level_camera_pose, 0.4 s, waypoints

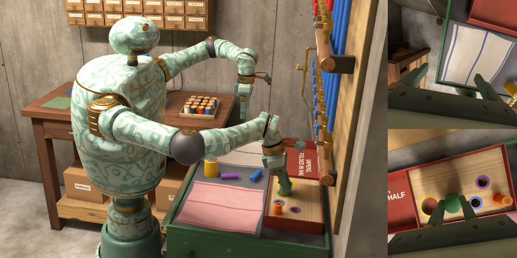R 287 706 1125, 34 94 -9, -24 0 -97, 37. L 203 631 1567, 0 100 0, -23 0 -97, 110. Base. Camera 771, 0 41 91, 100 1 0
R572677531534594491476500403037 L551658642500600500477500403110 B500500500

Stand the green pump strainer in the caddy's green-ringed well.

R572677531534594491476500403035
